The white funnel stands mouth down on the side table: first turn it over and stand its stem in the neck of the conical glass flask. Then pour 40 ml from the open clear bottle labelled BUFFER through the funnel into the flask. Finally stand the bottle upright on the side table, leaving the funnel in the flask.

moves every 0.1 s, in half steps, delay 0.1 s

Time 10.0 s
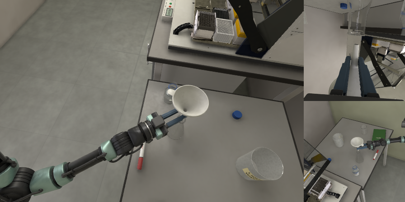C560 R538630310588500547453500588018e413631249

R500502500
hold
hold
R500504500
R500510500
R500520500
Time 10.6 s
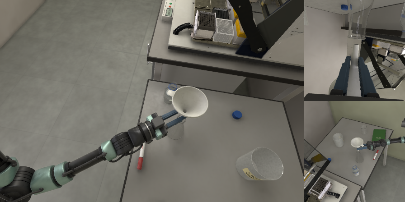C560 R538632310588500547453500588018e413631250

R500528500
R500530500
R500530500
R502522499
R502514499500500500510
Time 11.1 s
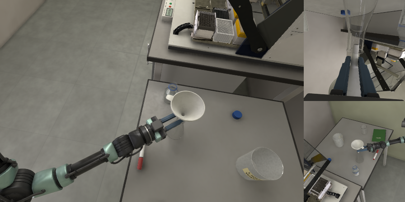C560 R538639310588500547453500588018e414630248

R500508500500500500506
R500506500500500500510
R500504500
R500502500500500500519
R500502500
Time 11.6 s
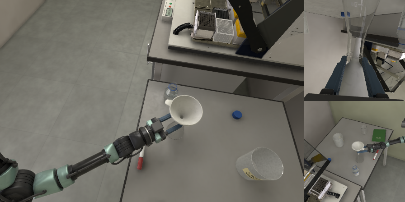C560 R539641310588500547453500588044e415629248

R498504501500500500513
hold
R500502500500500500513
hold
R500502500
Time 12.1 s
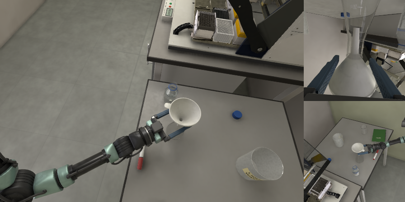C560 R538642310588500547453500588074e415629248

R500502500
hold
hold
R492500495
R485500491500500500506
R471500483
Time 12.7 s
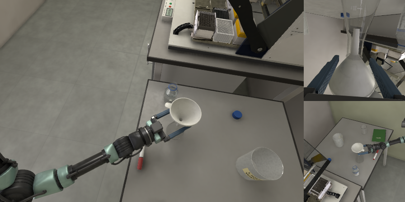C560 R538642310588500547453500588074e414629248

R457500477501500502500
R445500473504500502500
R441502473509498504500
R446504482520500509500
R456506494528500515500
